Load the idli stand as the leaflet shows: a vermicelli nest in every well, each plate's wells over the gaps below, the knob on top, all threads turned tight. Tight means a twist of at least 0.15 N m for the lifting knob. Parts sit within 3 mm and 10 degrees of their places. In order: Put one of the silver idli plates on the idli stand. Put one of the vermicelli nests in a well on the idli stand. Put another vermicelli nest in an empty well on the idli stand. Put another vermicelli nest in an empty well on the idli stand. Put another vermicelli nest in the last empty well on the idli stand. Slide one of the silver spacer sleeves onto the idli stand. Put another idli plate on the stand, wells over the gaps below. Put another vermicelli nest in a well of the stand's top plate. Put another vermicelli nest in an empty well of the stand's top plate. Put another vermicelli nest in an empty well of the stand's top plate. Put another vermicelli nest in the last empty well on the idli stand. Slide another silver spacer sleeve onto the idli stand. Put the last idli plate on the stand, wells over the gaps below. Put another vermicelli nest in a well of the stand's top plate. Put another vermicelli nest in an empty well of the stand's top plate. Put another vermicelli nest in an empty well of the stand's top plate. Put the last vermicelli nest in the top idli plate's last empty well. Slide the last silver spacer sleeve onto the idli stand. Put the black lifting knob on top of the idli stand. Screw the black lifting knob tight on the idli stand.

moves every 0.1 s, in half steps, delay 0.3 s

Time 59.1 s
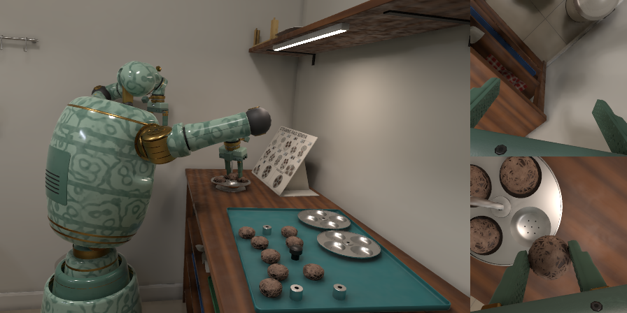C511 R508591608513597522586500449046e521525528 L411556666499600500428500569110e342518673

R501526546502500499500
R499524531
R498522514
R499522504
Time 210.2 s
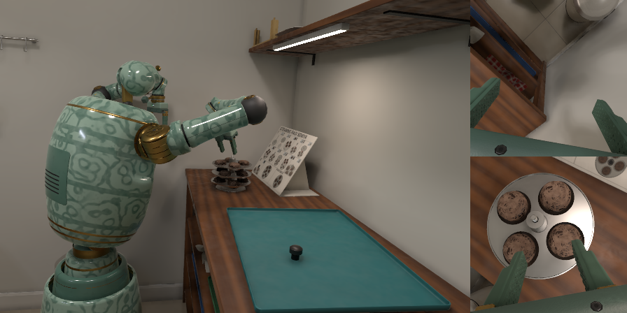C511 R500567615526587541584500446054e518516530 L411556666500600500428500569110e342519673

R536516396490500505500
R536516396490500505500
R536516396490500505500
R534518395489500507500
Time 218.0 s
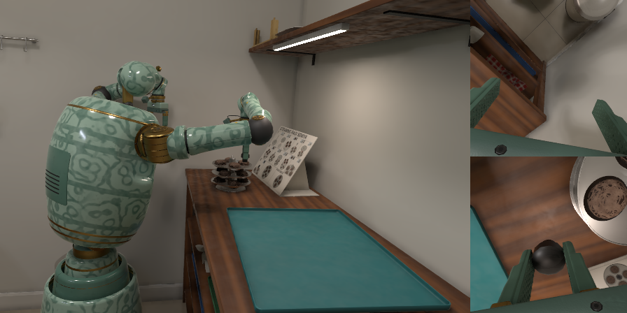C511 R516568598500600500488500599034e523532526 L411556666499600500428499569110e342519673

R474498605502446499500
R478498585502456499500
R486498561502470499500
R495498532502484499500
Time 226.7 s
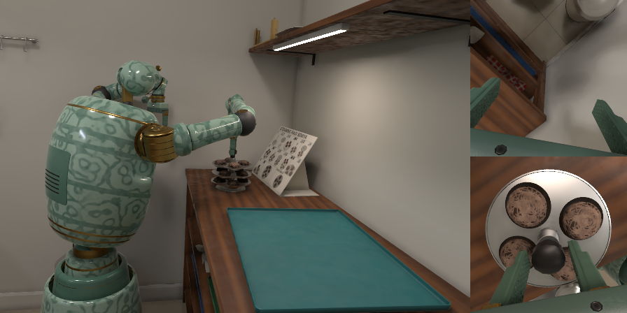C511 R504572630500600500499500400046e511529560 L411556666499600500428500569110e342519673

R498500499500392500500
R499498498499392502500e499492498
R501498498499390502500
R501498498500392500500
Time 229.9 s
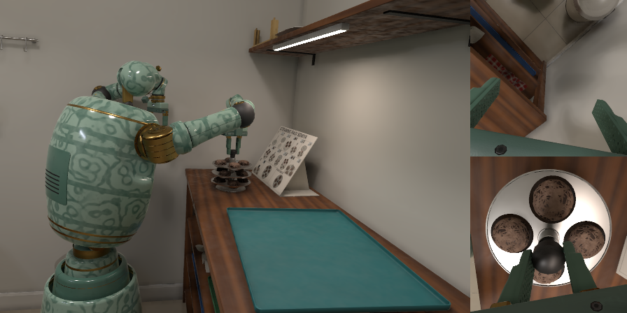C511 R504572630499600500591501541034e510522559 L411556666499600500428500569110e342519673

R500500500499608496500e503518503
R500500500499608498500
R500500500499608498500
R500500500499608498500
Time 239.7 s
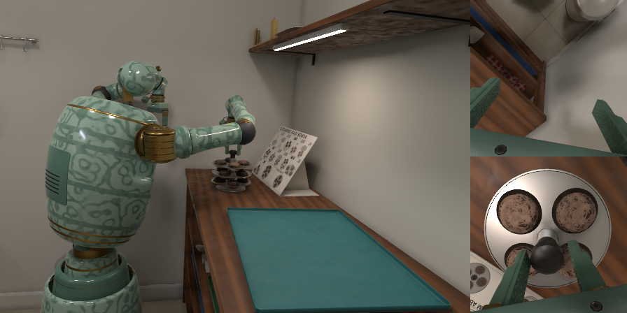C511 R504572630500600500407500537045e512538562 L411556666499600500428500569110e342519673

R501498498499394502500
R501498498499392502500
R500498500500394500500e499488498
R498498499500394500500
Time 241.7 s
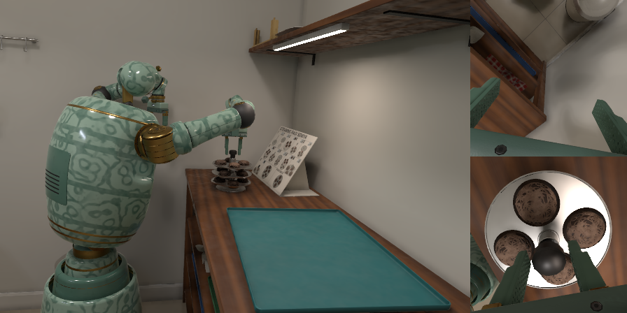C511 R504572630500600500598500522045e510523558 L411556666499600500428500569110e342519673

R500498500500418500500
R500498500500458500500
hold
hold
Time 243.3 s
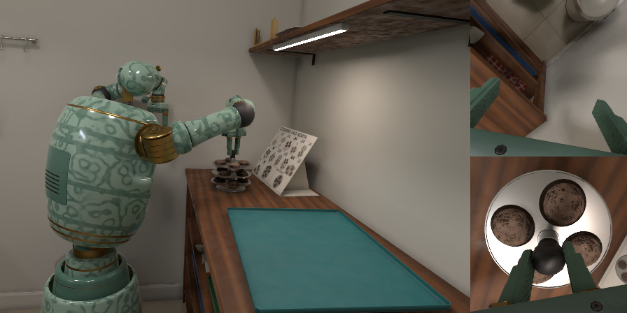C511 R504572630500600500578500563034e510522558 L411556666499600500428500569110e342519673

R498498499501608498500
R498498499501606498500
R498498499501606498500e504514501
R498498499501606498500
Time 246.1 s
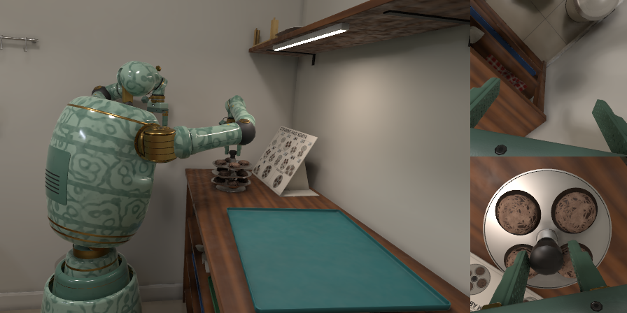C511 R504573630500600500408500538046e512538562 L411556666499600500428500569110e342519673

R499498498499396502500
R500498500499394502500
R500498500500394500500
R500498500500394500500
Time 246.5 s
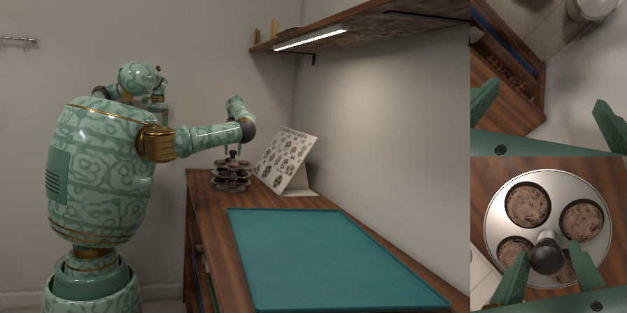C511 R504573630500600500400500498046e512537561 L411556666499600500428500569110e342519673

R501498498500394500500
R501498498500394500500
R499500498499394502500
R498498499499394502500
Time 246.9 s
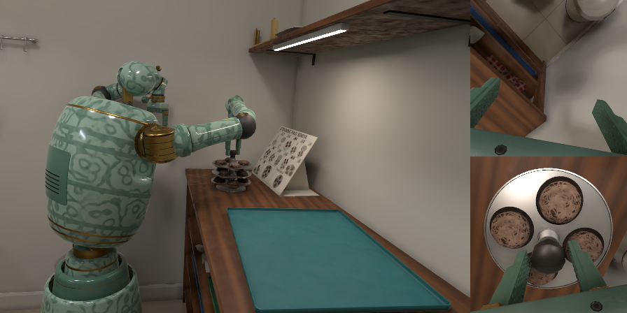C511 R504573630500600500431500428046e512532560 L411556666499600500428500569110e342519673

R498498499500394500500e498490499
R500498500500394500500
R501498498500394500500
R501498498500394500500
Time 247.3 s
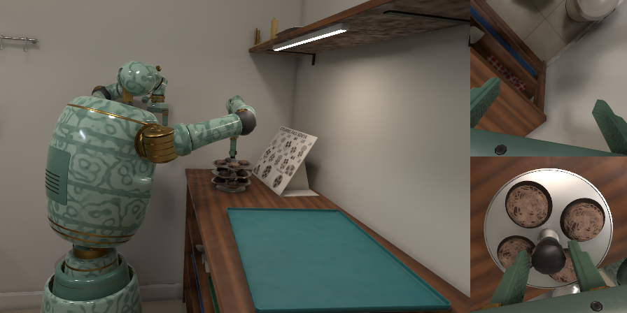C511 R504573630500600500501500400046e511529559 L411556666499600500428500569110e342519673

R499498498500394500500
R498498499499394502500
R500500500499394502500
R500498500500392500500
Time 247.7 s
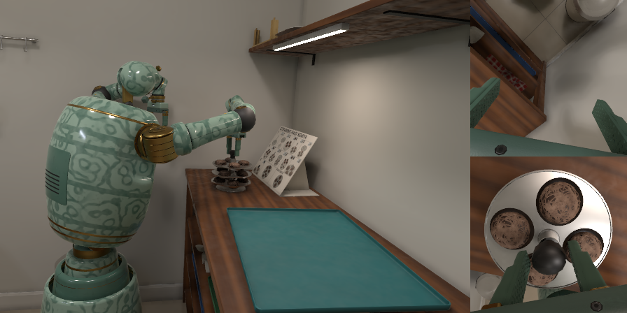C511 R505572630500600500572500430046e511526559 L411556666499600500428500569110e342519673

R499498498500394500500
R498498499499394502500
R500498500499394502500
R500498500500392500500
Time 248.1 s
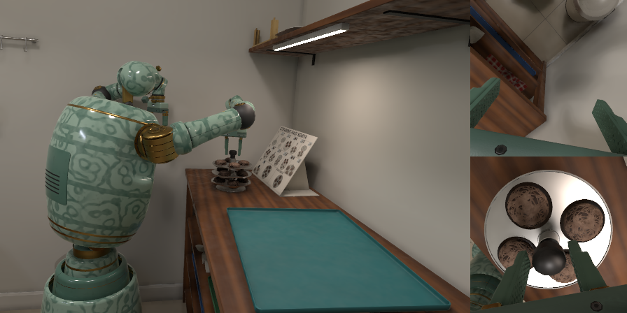C511 R504572630500600500600500501046e510524559 L411556666499600500428500569110e342519673

R501500498500392500500
R499498498499402502500
R501498498500438500500
R498498499500478500500
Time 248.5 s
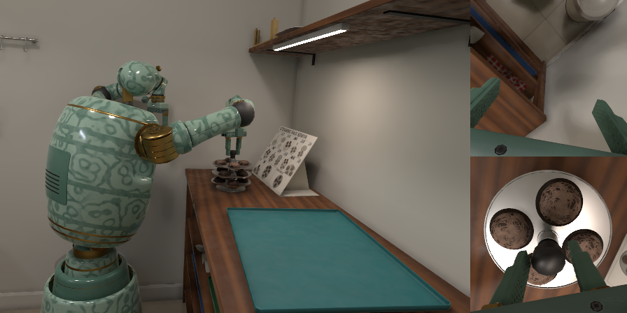C511 R504573630500600500570500572046e509521558 L411556666499600500428500569110e342519673

hold
R500500500500500500500
R501500498
R499500498500500500460
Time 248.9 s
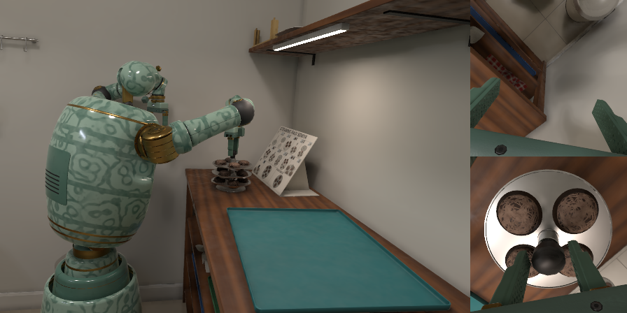C511 R504572630500600500538500592046e509520558 L411556666499600500428500569110e342519673

R498498499500500500460
R500498500500500500465
hold
R498498499500508500500
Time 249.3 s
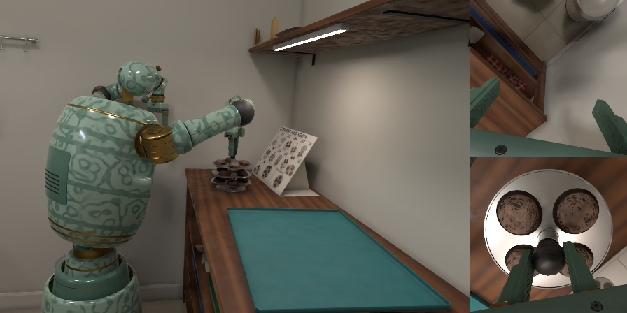C511 R504573630500600500538500592035e509520558 L411556666499600500428500569110e342519673

R498498499500546500500e504512501
R498498499500586500500
R498498499500604500500
R498498499501608498500
R498498499501610498500
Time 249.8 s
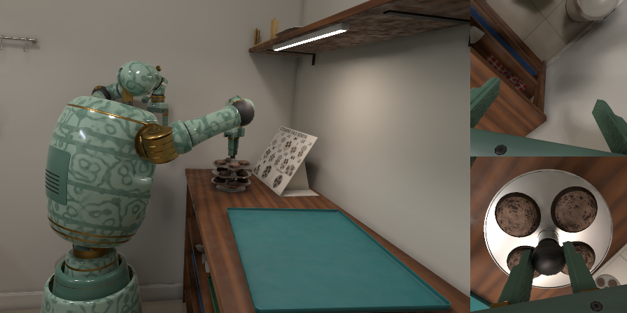C511 R504573630500600500551500586034e509521558 L411556666499600500428500569110e342519673

R498498499501610498500
R498498499501610498500
R498498499501610496500
R498498499501610496500
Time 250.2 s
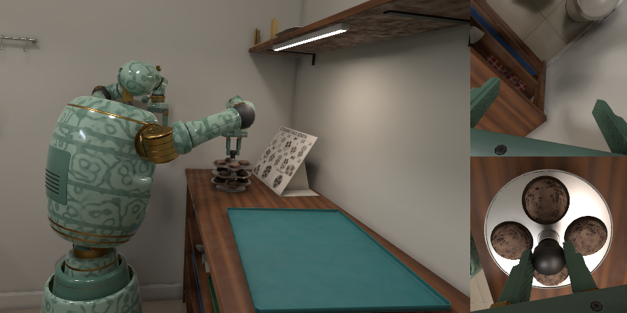C511 R505573630500600500597501525034e510523559 L411556666499600500428500569110e342519673

R498498499501610496500
R498498499501610498500
R498498499499608498500
R498498499499608498500
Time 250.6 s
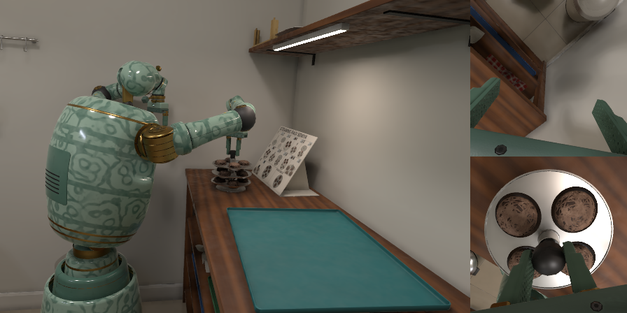C511 R505573630499600500585501447034e511526559 L411556666499600500428500569110e342519673

R498498499499610498500
R498498499501608498500
R498498499500608500500
R498498499500608500500e502520507
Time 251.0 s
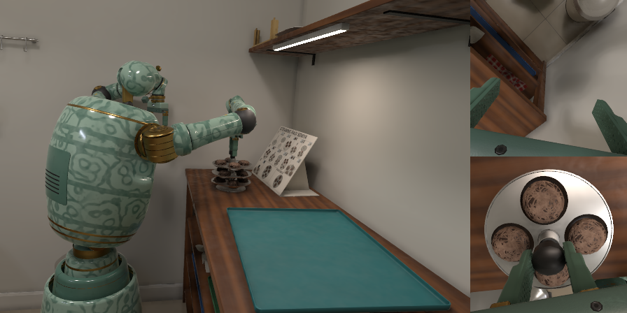C511 R505573630500600500520500402034e511528559 L411556666499600500428500569110e342519673

R498498499500610500500
R498498501500610500500
R498498501500604500500
R498498501501580498500
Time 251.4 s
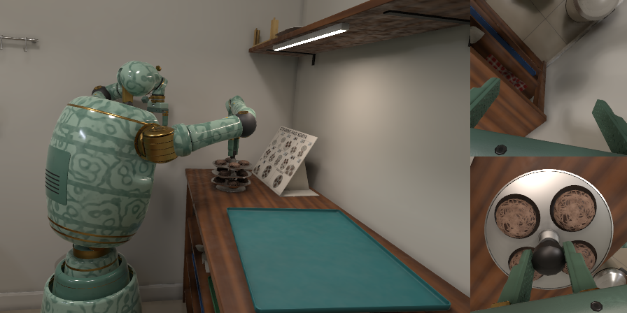C511 R505573630500600500444500417034e512531560 L411556666500600500428500569110e342519673

R498500501501556498500
R498500499500544500500
R498500499501540498500
R498502501501538498500
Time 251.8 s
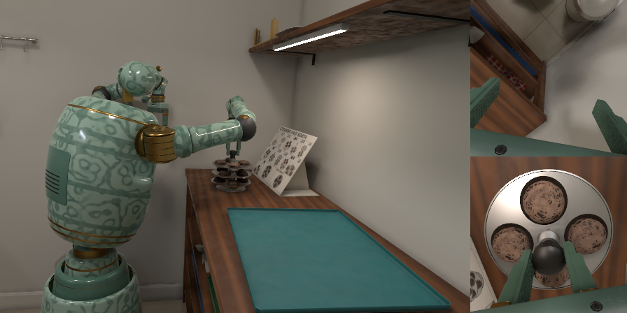C511 R505573630500600500403500475034e512535561 L411556666499600500428500569110e342519673

R498502501501540498500
R498502501501540498500
R498502501501538498500
R498502499501524498500
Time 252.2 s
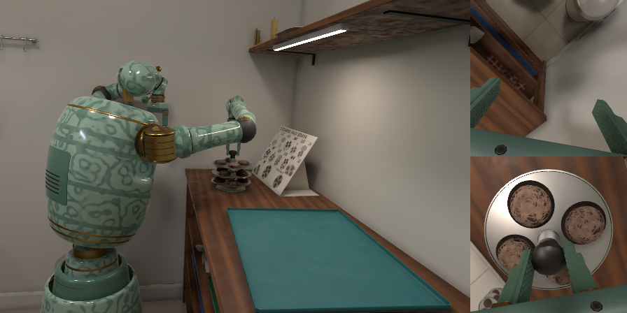C511 R505573630499600500400499506034e512536561 L411556666499600500428500569110e342519673

hold
hold
hold
R498504501500514500500
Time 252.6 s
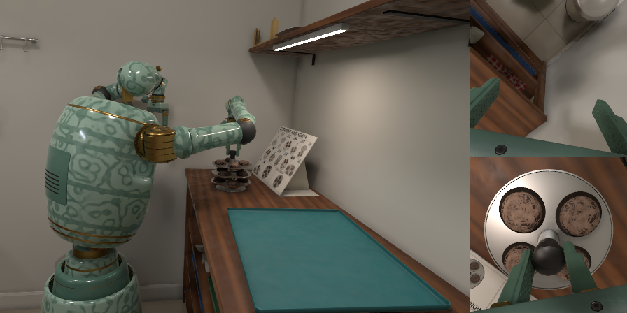C511 R505573630500600500405500530034e512537561 L411556666499600500428500569110e342519673

R498504501500528500500
R498504499500534500500
R498506499500530500500e499520504
R500506500500520500500
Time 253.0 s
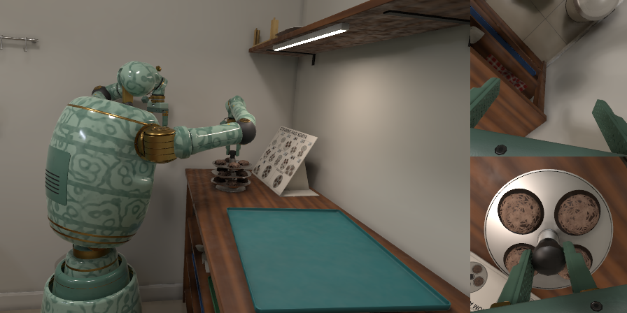C511 R504573630500600500407500537034e512538561 L411556666499600500428500569110e342519673

hold
hold
hold
R500500500500500500500
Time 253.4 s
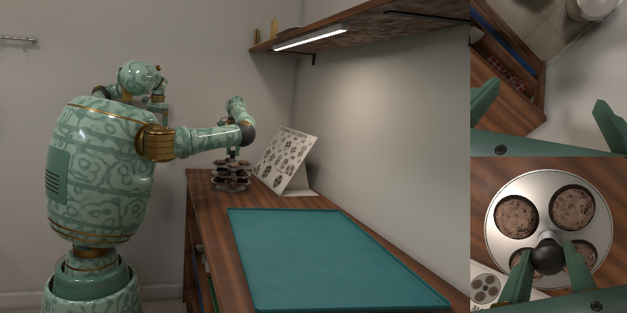C511 R504573630500600500415500552034e512540562 L411556666499600500428500569110e342519673

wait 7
R498498499500500500529
hold
hold
hold
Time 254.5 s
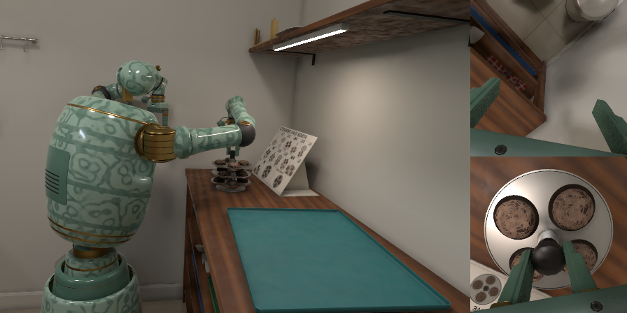C511 R504573630500600500415500553034e512540562 L411556666500600500428500569110e342519673

R501494498
R500478500
R499456498
R493430488
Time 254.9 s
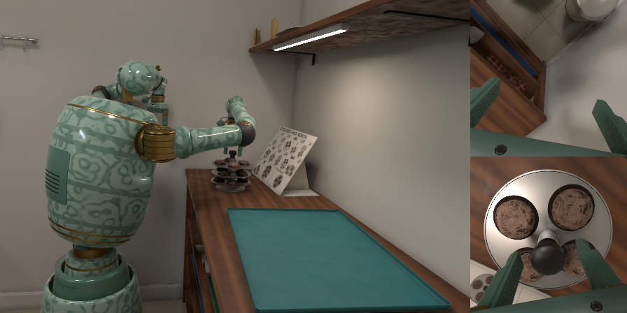C511 R504573630499600500415500553063e512540562 L411556666499600500428500569110e342519673

R487412475
R476414455500502500500
R471428443
R474446448
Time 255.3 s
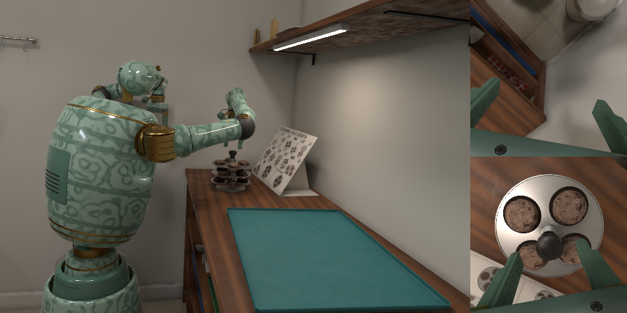C511 R504562628499600500415499553063e511534562 L411556666499600500428500569110e342519673

R480460463
R489480480
hold
hold
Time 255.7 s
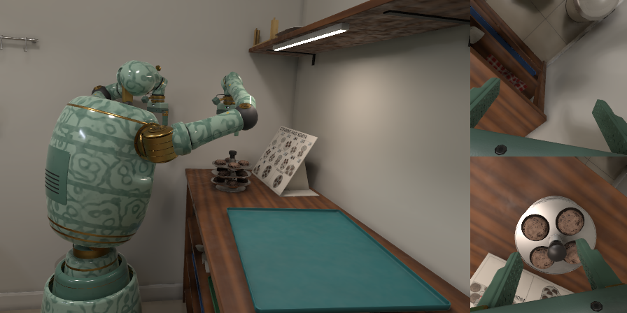C511 R498548618500600501415500553063e512524555 L411556666499600500428500569110e342519673

hold
R498498499
hold
hold
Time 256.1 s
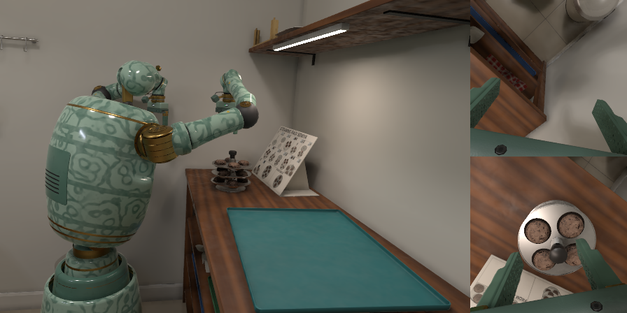C511 R498546617499600500415499553063e513522553 L411556666499600500428500569110e342519673

hold
hold
hold
hold
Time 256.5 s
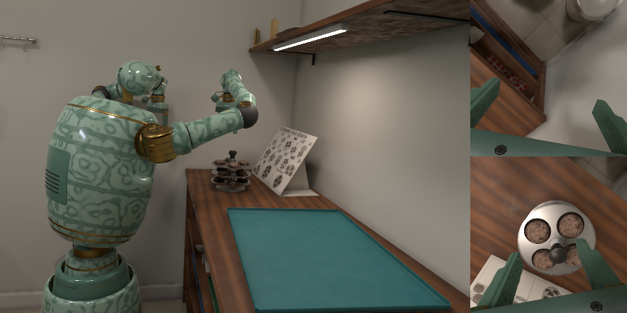C511 R498546617499600500415500553063e513522553 L411556666499600500428500569110e342519673

hold
hold
hold
hold
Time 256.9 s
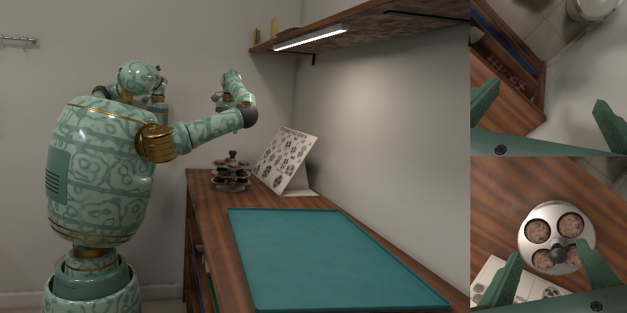C511 R498546617499600500415500553063e513522553 L411556666499600500428500569110e342519673

done
